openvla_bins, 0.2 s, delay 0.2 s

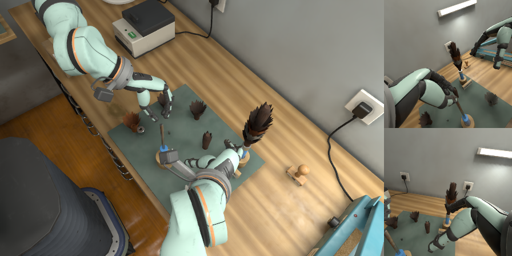R 35 52 524, -31 -10 95, 89 -37 26, 80, tips 13 -7 104, 18 86 105, 3 86 105. L -70 -28 570, 16 77 62, -87 40 -28, 10, tips 13 -28 105, 18 -51 106, 3 -51 105. Base. Camera 764, 5 -49 -87

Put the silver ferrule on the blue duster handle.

104 107 137 124 126 116 170 128 130 128 128 123 128 128 125 128 125 98 143 118 136 133 151 128 137 128 128 119 128 128 119 128 128 128 128
